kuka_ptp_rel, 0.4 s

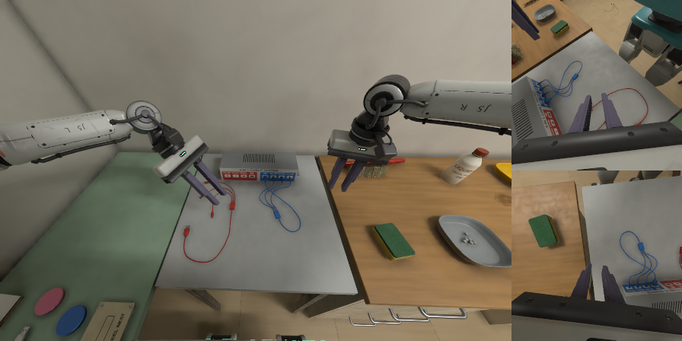R joints 108 46 -112 100 -79 80 -115, 472 -236 139, 0 0 -100, 26 97 0, 25. L joints 90 47 -98 94 -56 69 -82, 435 112 129, -22 -54 -81, -87 48 -9, 25. Torso joints 357. Base. Head 1 46. Camera 150 1 528, 70 1 -72, 1 -100 0

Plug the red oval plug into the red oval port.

R: PTP_REL {A1 0.18, A2 0.01, A3 0.06, A4 0.08, A5 0.11, A6 0.16, A7 0.06}
L: PTP_REL {A1 6.74, A2 -4.62, A3 -6.81, A4 -2.42, A5 -12.62, A6 4.53, A7 -5.58}
SET_torso({t1 -1.4})
